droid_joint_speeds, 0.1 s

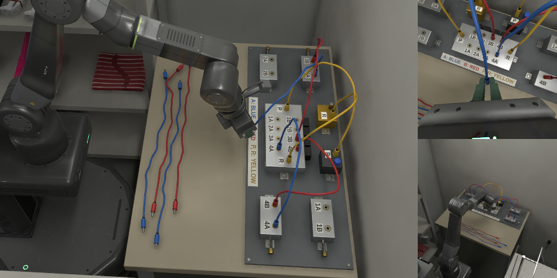R joints 3 33 75 12 53 -34, 646 -56 916, 33 16 -93, 42 -91 0, 11. Torso joints 329. Base. Camera 584 -811 1948, -3 57 -82, 100 5 0

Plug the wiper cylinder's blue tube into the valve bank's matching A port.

[0.01, -0.04, 0.18, 0.47, -0.71, -0.19, 1.00, 0.000, 0.000, 0.000, 0.00]
